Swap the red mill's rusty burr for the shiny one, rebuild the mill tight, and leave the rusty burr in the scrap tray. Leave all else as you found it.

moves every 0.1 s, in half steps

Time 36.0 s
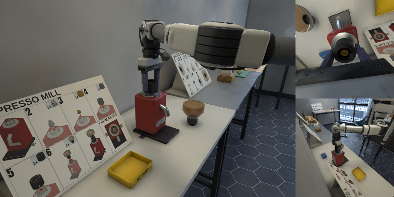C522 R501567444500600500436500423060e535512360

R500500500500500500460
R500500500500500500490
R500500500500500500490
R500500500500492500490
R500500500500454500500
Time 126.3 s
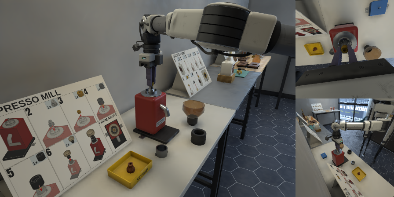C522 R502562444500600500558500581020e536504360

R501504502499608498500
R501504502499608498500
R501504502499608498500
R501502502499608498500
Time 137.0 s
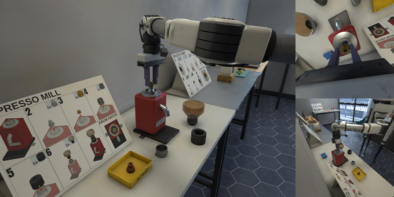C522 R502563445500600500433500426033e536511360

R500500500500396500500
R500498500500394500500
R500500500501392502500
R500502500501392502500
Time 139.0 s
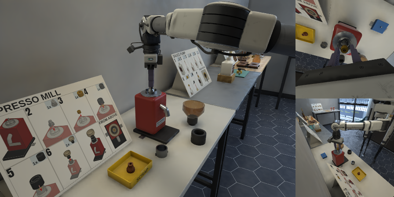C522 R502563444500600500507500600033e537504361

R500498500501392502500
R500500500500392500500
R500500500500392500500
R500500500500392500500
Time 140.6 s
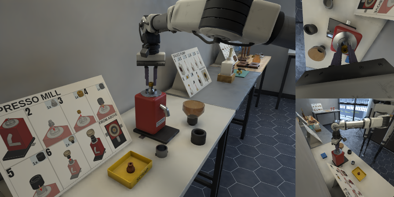C522 R502563445500600500400500507020e538498361

R502500499500508500500
R502500499500544500500
R502500499500584500500
R503500500499604498500
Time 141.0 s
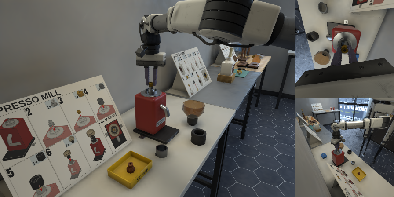C522 R502563445500600500404500528020e538499361

R503500500499608498500
R503500500500610497500
R502500499500610497500
R502500499499608498500
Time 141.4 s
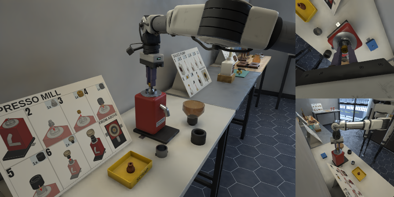C522 R502563444500600500460500592020e537502361

R501500502499608498500
R501500502499608498500
R501500502499608498500
R501500502499608498500
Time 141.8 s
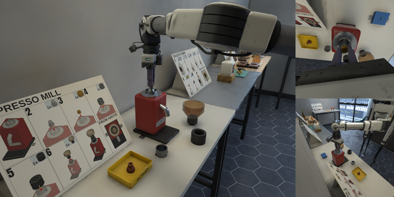C522 R502563444500600500537500593020e537504360

R501500502499608498500
R501500502499608498500
R501500502499608498500
R501500502500608500500
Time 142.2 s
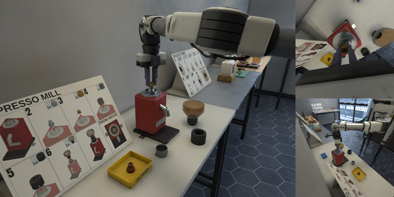C522 R502563444500600500592500540020e536506360

R501500502500608500500
R501500502499608498500
R501500502499608498500
R501500502499608498500
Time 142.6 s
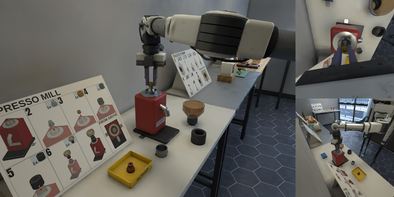C522 R502563444500600500596500472020e536508360

R501500502499608498500
R501500502499608498500
R503500500499608498500
R503500500499608498500
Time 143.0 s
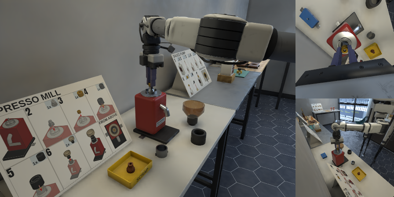C522 R502563444499600500540501408020e536509360

R503500500499608498500
R503500500499608498500
R503500500499608498500
R503500500497608500500
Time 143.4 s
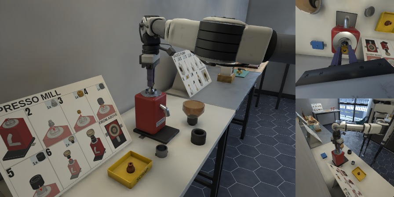C522 R502563444499600501463501407020e535510360

R503500500497600500500
R503500500497564500500
R503500500499526498500
hold
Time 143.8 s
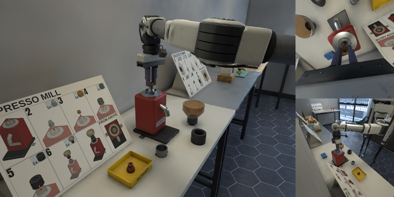C522 R502563444500600501424500435020e535511360

hold
R503500500499498498513
hold
hold
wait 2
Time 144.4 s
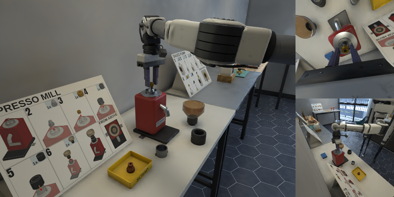C522 R502563445500600500424500435033e535511360

hold
R500500500500492500500
R500500500500456500500
R500500500500416500500
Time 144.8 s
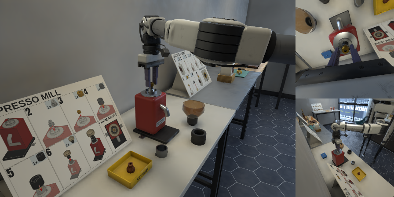C522 R502563445500600500439500420033e536511360

R499500498500396500500e500502497
R500500500500394500500
R500500500500392500500
R498498501498392501500
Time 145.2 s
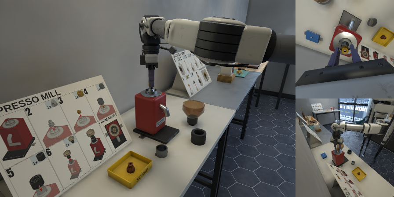C522 R502563444500600500513500401033e536510360

R500500500500392500500
R500500500501392502500
R500500500501392502500
R500500500500394500500
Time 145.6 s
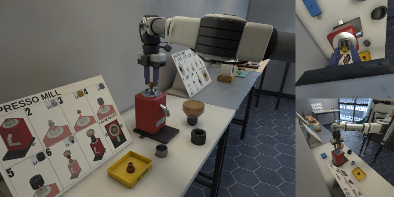C522 R502563445500600500573500432033e536509360

R500500500500394500500
R500500500500392500500
R500500500501392502500
R500500500501392502500
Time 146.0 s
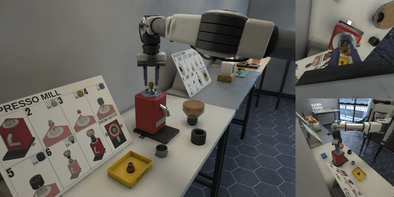C522 R502563445500600500600500503033e536507360

R500500500500392500500
R500500500500392500500
R500500500500392500500
R500500500501392502500e499500498
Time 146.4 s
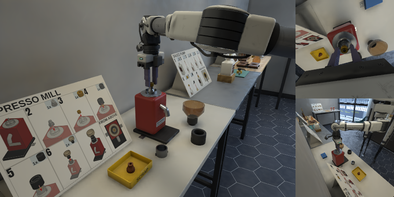C522 R502563445500600500568500573033e536505361

R500500500501392502500
R500500500500394500500
R500500500500392500500
R500500500500392500500
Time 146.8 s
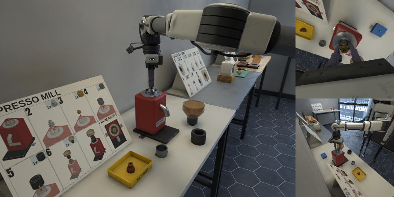C522 R502563445500600500487500599033e536504360

R502500499500392500500
R500500500500392500500
R500500500498392501500
R500500500498392501500
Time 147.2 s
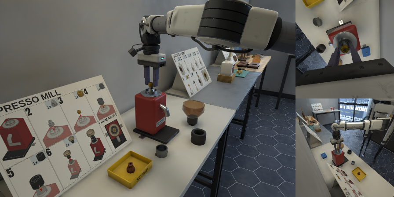C522 R502563444500600500427500568033e537502361

R500500500501394502500
R500500500501400502500
R500500500500436500500
R500500500500476500500
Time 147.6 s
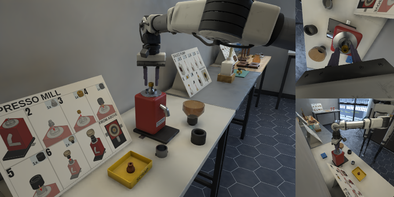C522 R502563445500600500400500509033e538499361

hold
R500500500500500500500
R500500500500500500467
R500500500
hold
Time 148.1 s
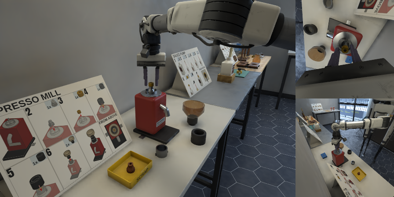C522 R502563444500600500400500508033e538499361

hold
hold
hold
R502500499499508498500
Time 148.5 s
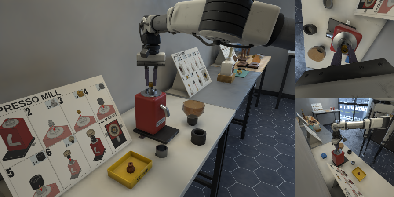C522 R502563444500600500400500507020e538499361

R503500500499544498500
R503500500499584498500
R503500500499604498500
R502500499499608498500
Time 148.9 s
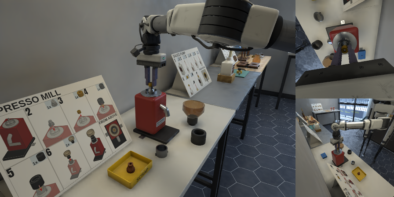C522 R502563444500600500422500562020e537501361

R503500500499608498500
R503500500499608498500
R503500500499610498500
R503500500499610498500
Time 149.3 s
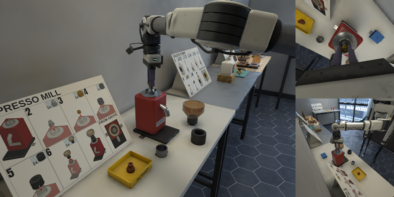C522 R502563444499600500489499599020e537503360

R503500500499608498500
R503500500499608498500
R503500500498610497500
R501500502499610498500
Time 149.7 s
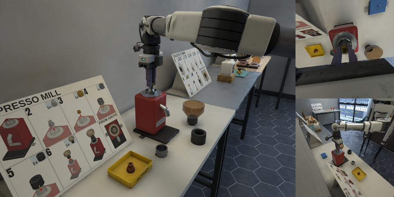C522 R502563444500600500562500578020e536505360

R501500502499608498500
R501500502499608498500
R501500502499608498500
R501500502499608498500
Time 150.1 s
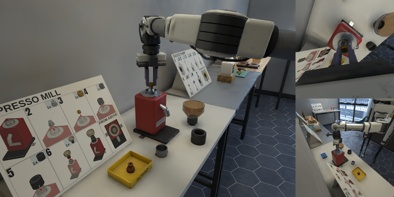C522 R502563444500600500598500521020e536507360

R501500502500608500500
R501500502500610500500
R501500502499610498500
R501500502499608498500
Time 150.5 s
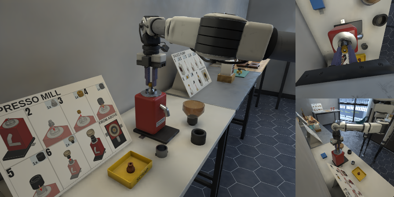C522 R502563444500600500584500446020e536509360

R501500502499608498500
R501500502499608498500
R503500500499608498500
R503500500499608498500
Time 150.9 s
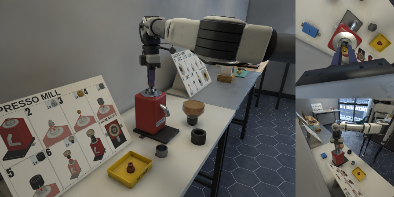C522 R502563444499600500521500402020e536510360

R503500500499608498500
R503500500499608498500
R503500500499608498500
R503500500499602498500
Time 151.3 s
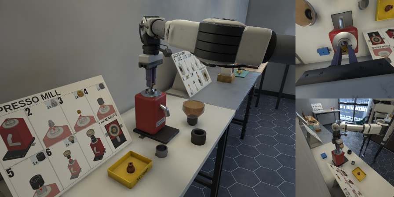C522 R502563444500600501438500421020e535511360

R503500500499566498500
hold
hold
hold
R503498500497500500513
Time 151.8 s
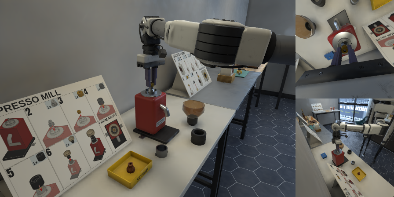C522 R502563444500600501424500435020e535511360

hold
hold
hold
hold
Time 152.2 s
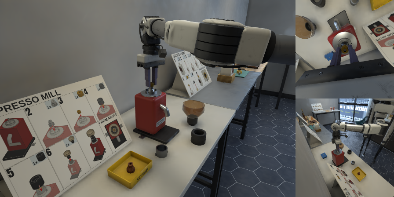C522 R502563444500600500424500435031e535511360

R500500500
R498502501500476500500
R498500501500434500500
R500500500501404502500
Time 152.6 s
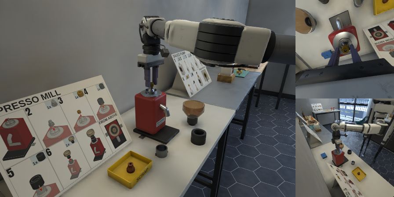C522 R502563445500600500432500426033e536511361

R500500500501394502500
R499500498500392500500e500502500
R499500498500392500500
R502502499500392500500
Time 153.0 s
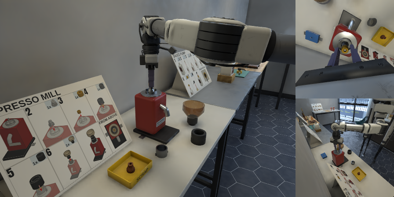C522 R502563444500600500513500401033e536510361

R500500500501392502500
R500500500501392502500
R500500500500392500500
R500500500500392500500
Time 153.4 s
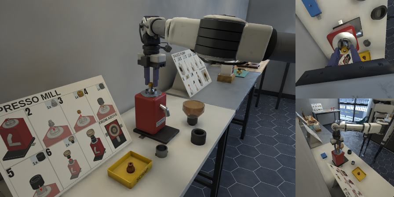C522 R502563444500600500579500439033e536509361

R500500500501392502500
R500500500501394502500
R500498500501392502500
R500500500500392500500
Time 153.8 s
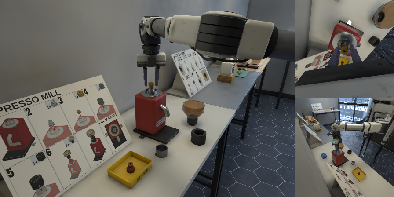C522 R502563444500600500600500503033e536507360

R500500500500392500500
R500500500500392500500
R500500500501392502500
R500500500501394502500
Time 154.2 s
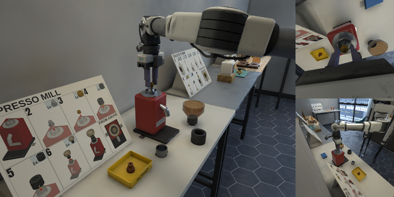C522 R502563444500600500568500573033e536506361

R500500500500394500500
R500500500500392500500
R500500500500392500500
R500500500501392502500e500496500
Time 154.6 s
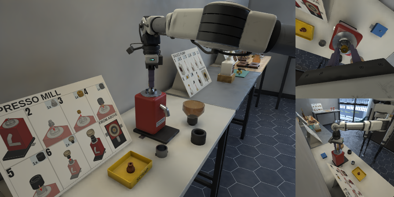C522 R502563445500600500487500599033e537503361

R500500500500392503500
R500500500500392500500
R500500500500392500500
R500500500500392500500
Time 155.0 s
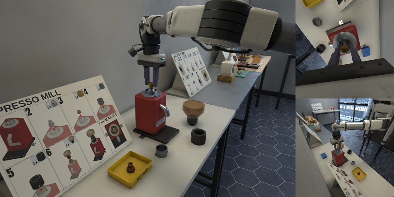C522 R502563444500600500421500561033e537502361

R500500500500392500500
R500500500500416500500
R500500500500458500500
hold
